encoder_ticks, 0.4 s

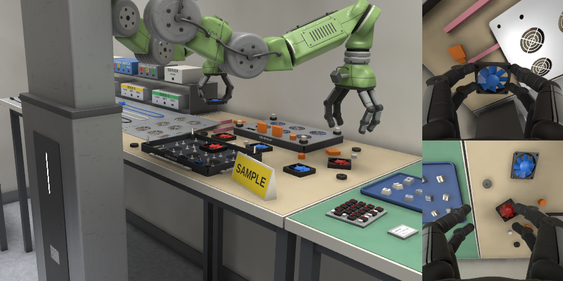R joints 23 -18 70 60 58 -145 -54, 450 -352 128, -1 0 -100, 0 100 0, 68, tips 19 -42 146, 18 42 146, -18 42 146, -18 -41 146. L joints 10 16 30 61 129 135 88, 572 286 90, 2 1 -100, -85 52 -1, 53, tips 18 35 146, 18 -34 146, -18 -34 146, -18 35 146. Torso joints 753. Base. Camera -541 -955 382, 64 72 -26, 75 -66 1
2306,1845,2840,2727,2708,393,1429,68,19,-42,146,18,42,146,-18,42,146,-18,-41,146,2163,2229,2390,2747,3521,3585,3046,53,18,35,146,18,-34,146,-18,-34,146,-18,35,146,753,0,0,2048

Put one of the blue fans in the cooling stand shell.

2306,1845,2839,2727,2707,394,1429,68,19,-42,146,18,43,146,-18,42,146,-18,-41,146,2033,2026,2560,2838,3423,3713,2768,38,18,3,135,18,11,127,-18,12,127,-18,-10,127,753,0,0,2048
